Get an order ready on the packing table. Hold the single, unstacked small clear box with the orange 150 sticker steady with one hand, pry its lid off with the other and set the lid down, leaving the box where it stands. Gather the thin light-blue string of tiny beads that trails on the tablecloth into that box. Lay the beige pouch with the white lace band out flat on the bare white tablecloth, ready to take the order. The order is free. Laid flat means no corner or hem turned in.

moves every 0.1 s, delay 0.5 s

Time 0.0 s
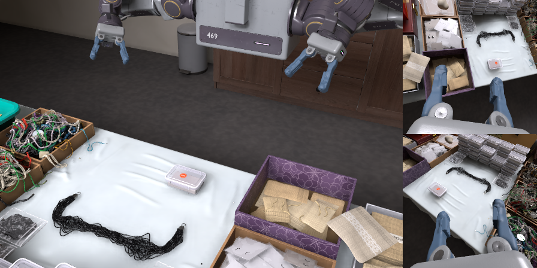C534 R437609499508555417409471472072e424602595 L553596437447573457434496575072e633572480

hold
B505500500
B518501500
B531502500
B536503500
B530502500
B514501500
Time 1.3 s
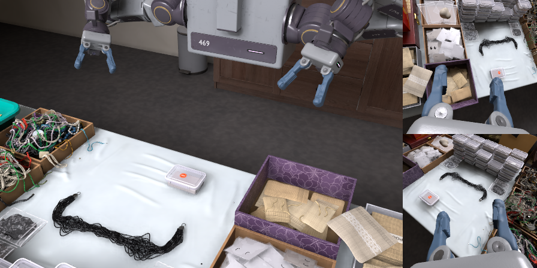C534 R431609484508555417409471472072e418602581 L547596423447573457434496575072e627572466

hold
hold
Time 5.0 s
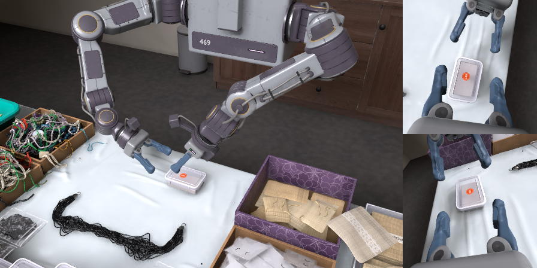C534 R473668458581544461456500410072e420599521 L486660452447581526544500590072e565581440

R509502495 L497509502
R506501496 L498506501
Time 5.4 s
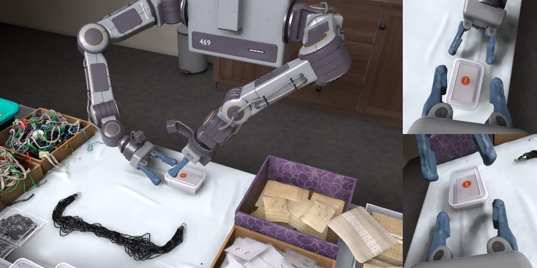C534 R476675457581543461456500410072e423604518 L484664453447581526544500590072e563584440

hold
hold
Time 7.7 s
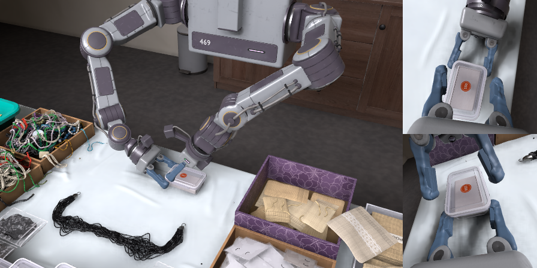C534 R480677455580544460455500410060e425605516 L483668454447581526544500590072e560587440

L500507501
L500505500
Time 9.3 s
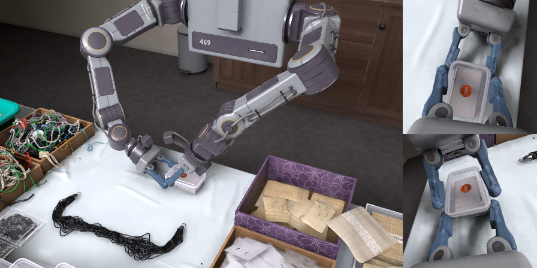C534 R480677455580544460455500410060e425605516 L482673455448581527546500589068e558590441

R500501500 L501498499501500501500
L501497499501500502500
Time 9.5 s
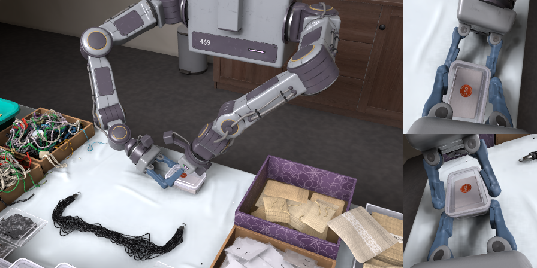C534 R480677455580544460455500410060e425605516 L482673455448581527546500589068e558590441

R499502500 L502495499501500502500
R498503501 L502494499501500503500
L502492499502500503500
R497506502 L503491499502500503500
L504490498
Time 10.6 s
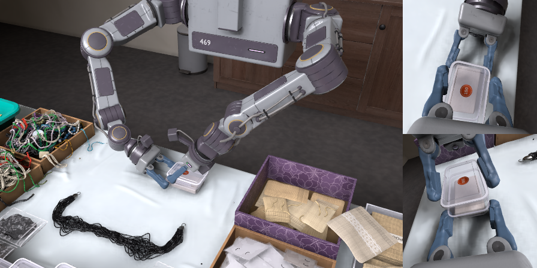C534 R480677455581543460456499410060e425606516 L484670454444577529546500589068e562589440

L500495500
hold
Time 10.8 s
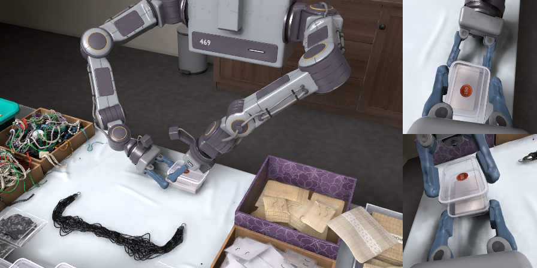C534 R480677455581544460456499410060e425606516 L484668454443577529546500589068e564589440

hold
hold
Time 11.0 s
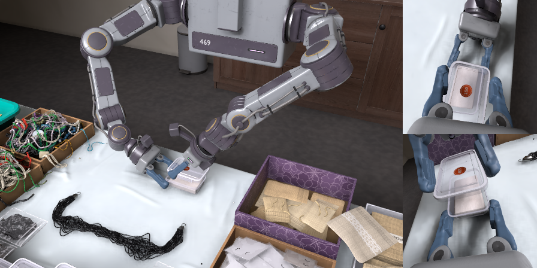C534 R480677455580544460456499410060e425606516 L484665454443577529546500589068e565586440

R500500500500500500513 L496501495
L490502489
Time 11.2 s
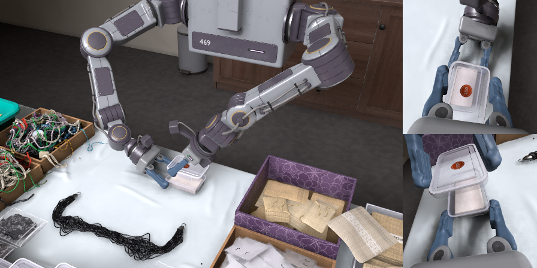C534 R480677455580544460455500410060e425606516 L484664454443577529546500589068e565586440

L481503479
L474505471
R498499501 L470506466
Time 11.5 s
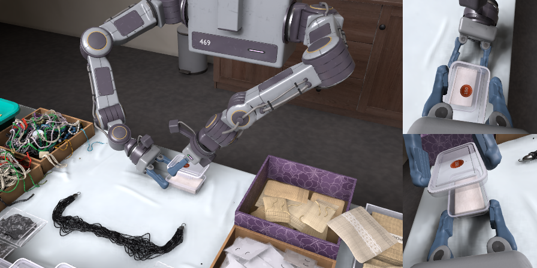C534 R480677455580544460455500410060e425605516 L484663454443577529546500589068e565585440

R496498502 L469508465500497501500
R489496506501501500500 L472512469500493501500
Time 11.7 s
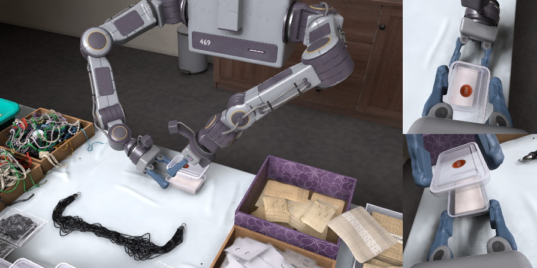C534 R480677455580544460455500410060e425605516 L483664453443577530546500589068e565585440

R483493509502502500500 L477515474500488502500
R476488512504506501500 L482519480500484502500
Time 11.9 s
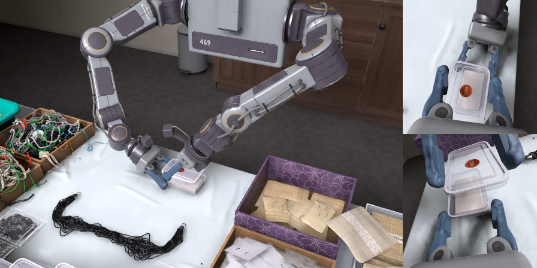C534 R480677455580544460455500410072e425605516 L478664447443577530546499589068e559587441

R470485514506510503464 L487521484500482502500
R468484515508514504500 L491521489500484502500
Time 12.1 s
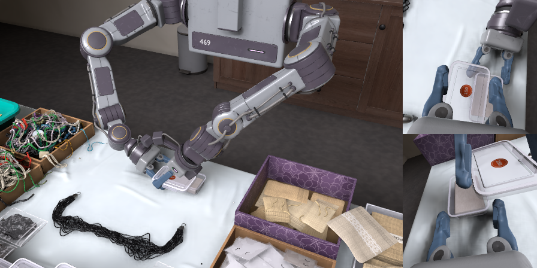C534 R480677455580544460455500410072e424605517 L473666441443576530546499589068e553590443

R467484516510516505500 L494519493500488502500
R469486516511517505500 L497515496
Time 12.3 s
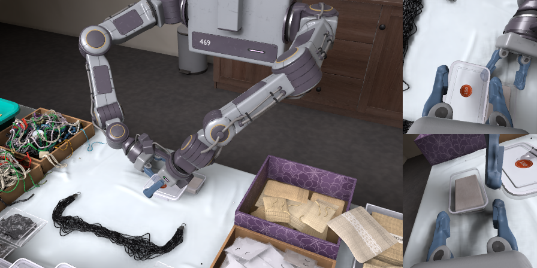C534 R477676457580545459454501411072e423604518 L468668435441576527540499592068e549595445

R470489516511517505500 L499510498500497500510
R472491515511518505500 L499506499
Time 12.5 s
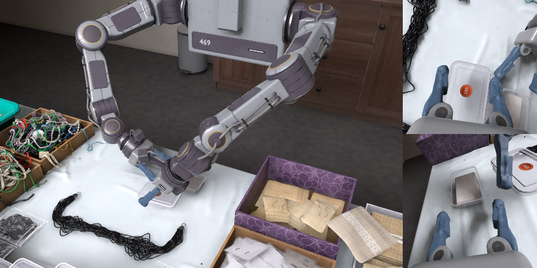C534 R473674459578546457451502413072e421602520 L466671433438575522533499594068e548597445

R472491515511518505500 L500503500
R472491515512518506500e494485530
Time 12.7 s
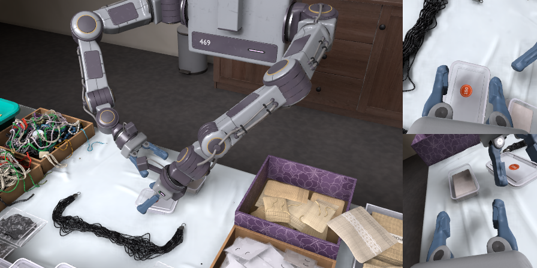C534 R467671462572551453443505418070e417597525 L464675431435575516524500597068e547600446

R472491515512518506500e496487528
R472492516511518505500e498488525
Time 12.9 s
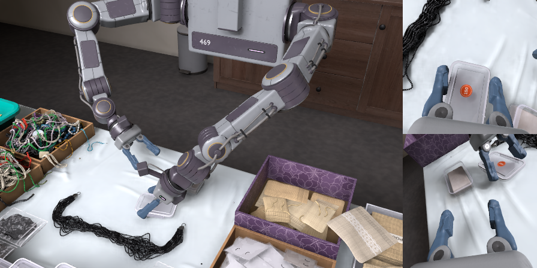C534 R461668465565556449434508425054e415592531 L464677431434574514520500598068e547603447

R472492516511518505500e499488523
R471494517511518506500e500491521 L500499500
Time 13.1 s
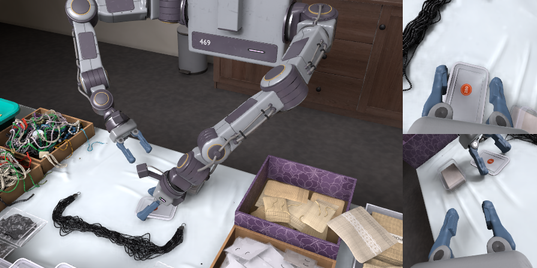C534 R456666467557562446426511434037e413588536 L464678430434574514520500598072e546604448

R470496518512518506500 L500498500
R469500519512518506500 L502493500
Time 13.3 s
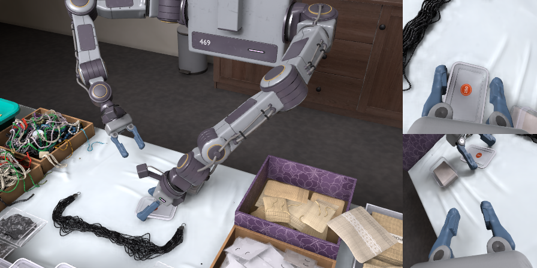C534 R450664471547569445417513446036e411584544 L464678431434574513520500598072e546604448

R468503520512518505500 L504487499
R467506521512518506500 L508478498499499500500
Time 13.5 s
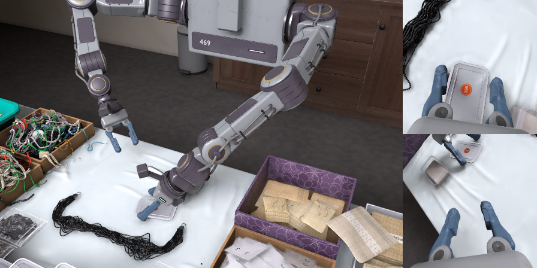C534 R445663474538574444411514457036e411582549 L464678430434574513520500598072e546604448

R466507522512518506500 L514471497498498498500
R467507522512519506500 L522466496496496496500
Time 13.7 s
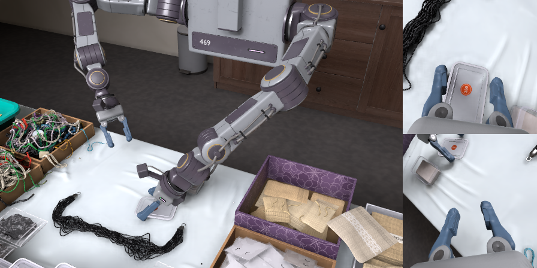C534 R439662477529579446406513468036e411580553 L464678431434574514520500598072e546604448

R467507522511519506500 L529464496494494494500
R469506521511517506500 L533465495492493493500
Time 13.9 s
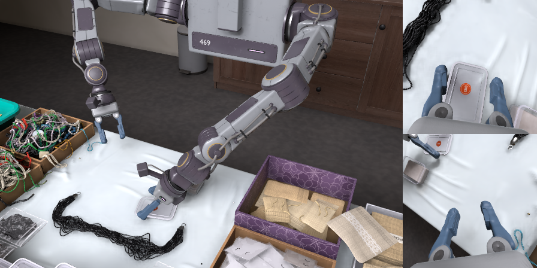C534 R435662480523582448403512477036e411580554 L464677431434574513520500598072e546603447

R472505519510515505500 L533467496492493493500
R479504514507511504500 L527474496494494494500
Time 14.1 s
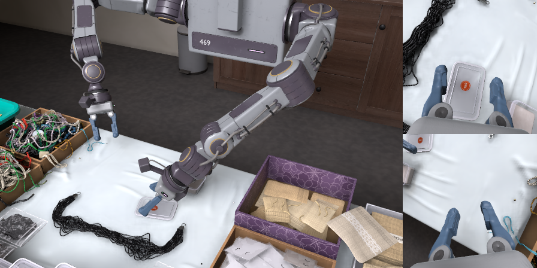C534 R429663484515587452401511489036e411579557 L466673430434574512519500598072e549601446

R487503509505507503500 L519482497496495496500
L511491499
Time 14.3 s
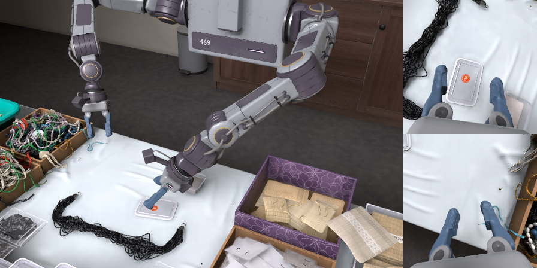C534 R423664488506590457400508501036e411579558 L470666429436576508516503599072e553594443

R497500501
L501499500500500499500
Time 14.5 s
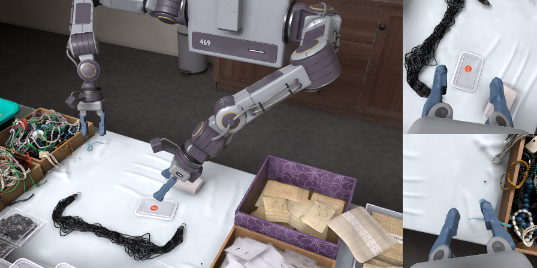C534 R417665492498593464401503514036e411578559 L478658429440580499511509599072e562584440

R499500500500501500500
hold
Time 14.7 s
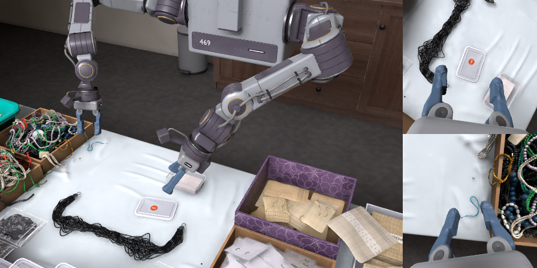C534 R414666494495594467402501520036e411578559 L481654428442581495507511599072e565580440

hold
R500505500500498500492 L506498498498499499500
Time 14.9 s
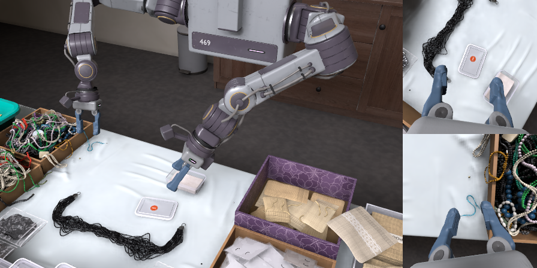C534 R414666495494595468402500520036e411578559 L483654428443582494507512599072e566579440

R500510499501497500500 L514495496496496497500
R501518498501495500500 L526490493493493494500
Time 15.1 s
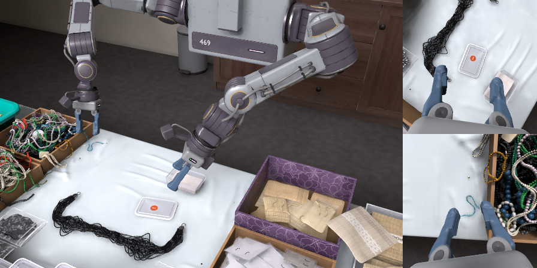C534 R413666495493595468402500521036e411578558 L483653428443582494507512599072e566579440

R501523497501493500500 L536486491491490491500
R500524497501493500500 L543483489489488489500
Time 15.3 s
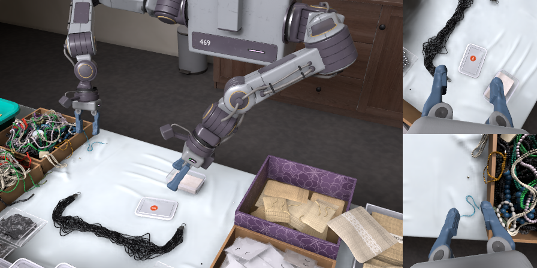C534 R413666495493595468402500521036e411578558 L483653428443582494507512599072e566579440

R500521497501494500500 L546482489488487488500e517478505
R500516498 L548481488487487488500e515477507
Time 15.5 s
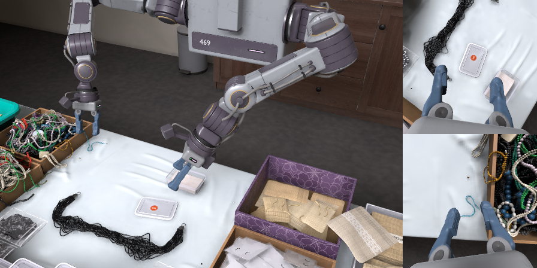C534 R413667495494595468402500520033e411578558 L484653428444582492506513599072e566578440

R500512498 L549481488487487488500e513478508
R500508499 L547481488487487488500e509478509
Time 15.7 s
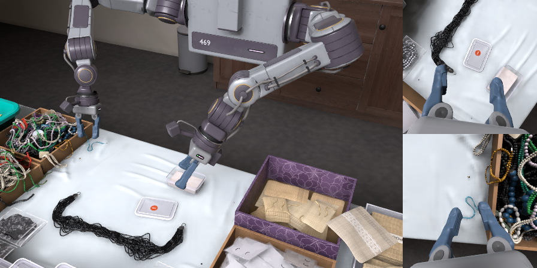C534 R413671494495595469401500517028e411578556 L489651426448584486502517598072e568576440

R500504499 L544482489488487489500
R500504499 L535486491490490491500
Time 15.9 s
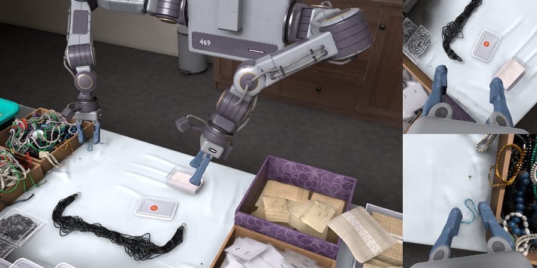C534 R413675493496595470401500512028e411579552 L497648424455586476495524597072e572571441

L526490494493493493500
L514494496496496495500
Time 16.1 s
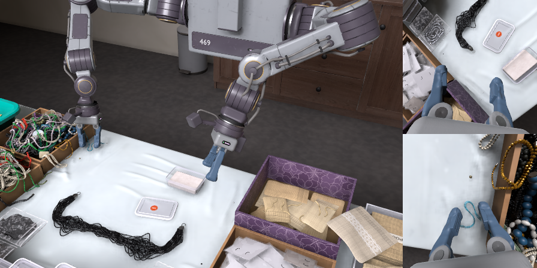C534 R413678493497595470401500510028e411580550 L506644422463586466490533594072e575567442

L506497498
hold
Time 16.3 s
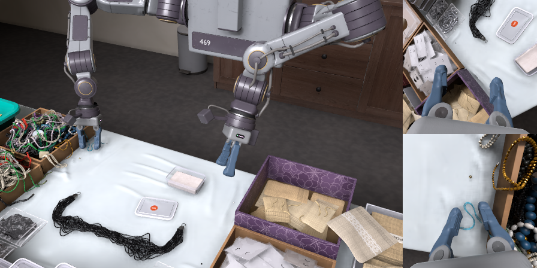C534 R413679493497595470401500510028e411581549 L514641420472586457485541590072e577563444

hold
hold
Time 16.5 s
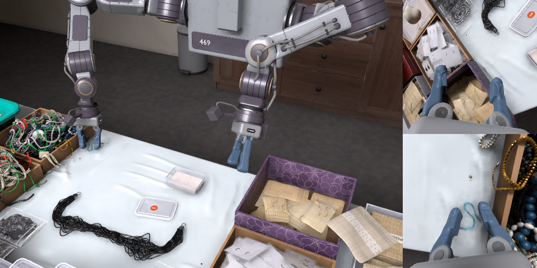C534 R413679493497595470401500510028e411581549 L521638419480584449482548586072e579559445

R500504499500500500490
R500504499500500500490
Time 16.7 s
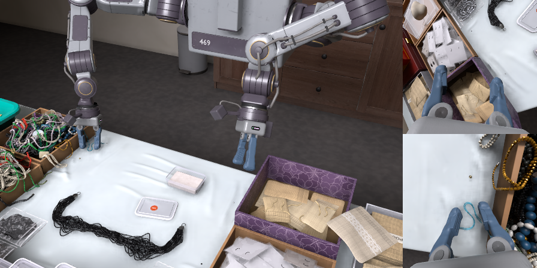C534 R413679493497595470401500510028e411581549 L522638418482583448481549585072e579559446

R500504499499500500490
hold
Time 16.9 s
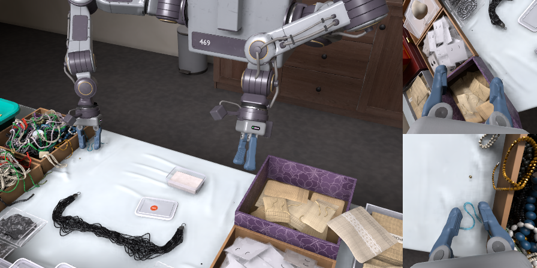C534 R413679493497595470401500510028e411581549 L522638418483583448481549585072e578559446

R501504499500500500480
hold
hold
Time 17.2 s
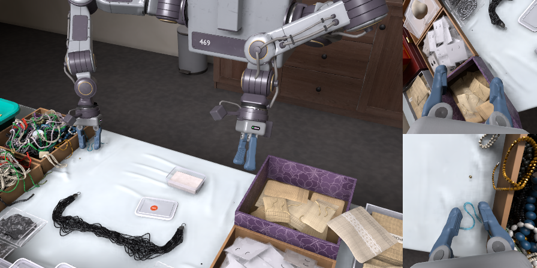C534 R413679493497595470401500510028e411581549 L522638418483584448481549585072e578559446

hold
hold
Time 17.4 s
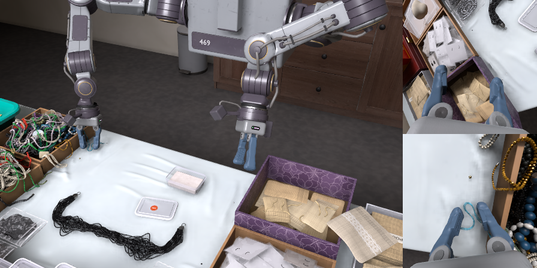C534 R413679493497595470401500510020e411581549 L522638418483584448481549585072e578559446

hold
hold
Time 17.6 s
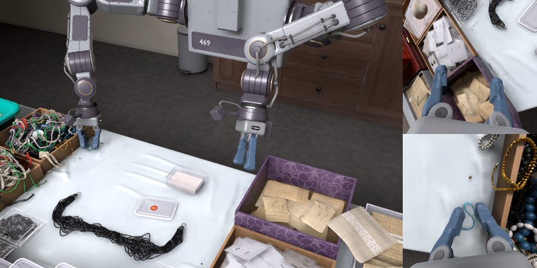C534 R413679493497595469401500510015e411581549 L522638418483584448481549585072e578559446

hold
hold
